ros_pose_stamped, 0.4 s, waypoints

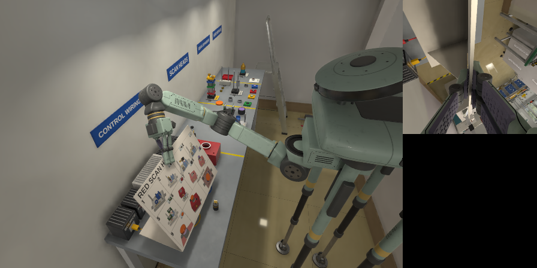R 694 236 1147, -41 52 -75, -87 2 49, 2. Base. Camera 376 703 1672, 29 -74 -61, -95 -32 -5
pose: {position: {x: 0.6936, y: 0.2360, z: 1.1469}, orientation: {x: -0.604, y: 0.715, z: 0.352, w: 0.011}}
gripper: {position: 0.0025}
base: {forward: 0.0000, left: 0.0000, turn_left: 0.000}

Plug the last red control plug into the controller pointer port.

pose: {position: {x: 0.6999, y: 0.2125, z: 1.0986}, orientation: {x: -0.614, y: 0.706, z: 0.352, w: -0.001}}
gripper: {position: 0.0001}
base: {forward: 0.0002, left: 0.0000, turn_left: 0.000}
